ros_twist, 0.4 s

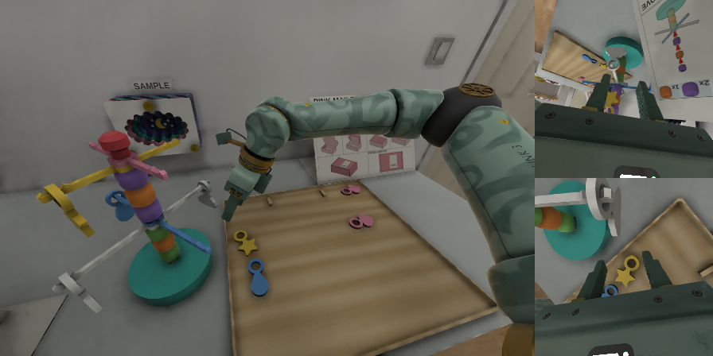R 554 -119 100, 15 38 -91, 73 -67 -16, 55. L 456 241 235, 22 -60 -77, 94 34 0, 40. Base. Head -27 34. Camera 236 -41 399, 73 -38 -57, -46 -89 0

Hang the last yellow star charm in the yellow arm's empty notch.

right_twist: {linear: {x: -0.039, y: -0.007, z: -0.021}, angular: {x: -0.29, y: 0.26, z: -0.59}}
right_gripper: {position: 0.055}
left_twist: {linear: {x: 0.000, y: 0.000, z: 0.000}, angular: {x: 0.00, y: 0.00, z: 0.00}}
left_gripper: {position: 0.040}
cmd_vel: {linear: {x: 0.000, y: 0.000}, angular: {z: 0.000}}
head: {pan: 0.00, tilt: 0.00}
